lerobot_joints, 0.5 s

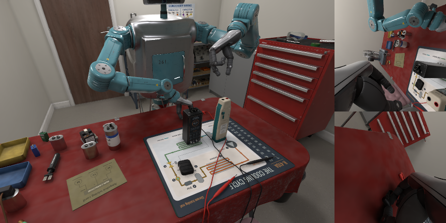R joints 81 32 -111 120 29 -39 14, 381 -9 -2, 34 2 -94, -4 100 1, 0, tips 18 35 106, 19 55 107, 6 43 74. L joints 86 21 -50 90 82 -77 -55, 574 11 304, 51 -14 -85, 27 96 0, 10, tips 15 -29 125, 15 -64 125, 6 -43 74. Torso joints 237. Base. Camera 1031 -409 494, -79 35 -51, 42 91 -3
{"right_j1.pos": 80.7, "right_j2.pos": 32.5, "right_j3.pos": -110.9, "right_j4.pos": 120.2, "right_j5.pos": 28.8, "right_j6.pos": -38.5, "right_j7.pos": 14.2, "right_grip.pos": 0, "right_thumb_x.pos": 17.7, "right_thumb_y.pos": 35.1, "right_thumb_z.pos": 106.1, "right_index_x.pos": 19.0, "right_index_y.pos": 54.6, "right_index_z.pos": 107.1, "right_middle_x.pos": 6.2, "right_middle_y.pos": 43.3, "right_middle_z.pos": 73.7, "left_j1.pos": 86.5, "left_j2.pos": 20.6, "left_j3.pos": -50.1, "left_j4.pos": 90.5, "left_j5.pos": 81.7, "left_j6.pos": -77.0, "left_j7.pos": -55.0, "left_grip.pos": 10, "left_thumb_x.pos": 15.2, "left_thumb_y.pos": -28.9, "left_thumb_z.pos": 124.6, "left_index_x.pos": 15.1, "left_index_y.pos": -64.5, "left_index_z.pos": 125.2, "left_middle_x.pos": 6.2, "left_middle_y.pos": -43.5, "left_middle_z.pos": 74.3, "t1.pos": 236.6, "forward.pos": 0.0, "left.pos": 0.0, "turn_left.pos": 0.0}

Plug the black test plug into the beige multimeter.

{"right_j1.pos": 81.8, "right_j2.pos": 33.1, "right_j3.pos": -110.0, "right_j4.pos": 121.8, "right_j5.pos": 30.1, "right_j6.pos": -39.9, "right_j7.pos": 14.9, "right_grip.pos": 0, "right_thumb_x.pos": 18.7, "right_thumb_y.pos": 41.5, "right_thumb_z.pos": 103.3, "right_index_x.pos": 20.0, "right_index_y.pos": 48.3, "right_index_z.pos": 104.5, "right_middle_x.pos": 6.3, "right_middle_y.pos": 43.3, "right_middle_z.pos": 68.5, "left_j1.pos": 86.5, "left_j2.pos": 20.7, "left_j3.pos": -50.1, "left_j4.pos": 90.5, "left_j5.pos": 81.7, "left_j6.pos": -77.0, "left_j7.pos": -54.9, "left_grip.pos": 11, "left_thumb_x.pos": 14.5, "left_thumb_y.pos": -28.5, "left_thumb_z.pos": 123.9, "left_index_x.pos": 14.8, "left_index_y.pos": -65.1, "left_index_z.pos": 125.3, "left_middle_x.pos": 6.2, "left_middle_y.pos": -43.7, "left_middle_z.pos": 74.1, "t1.pos": 236.5, "forward.pos": 0.0, "left.pos": 0.0, "turn_left.pos": 0.0}
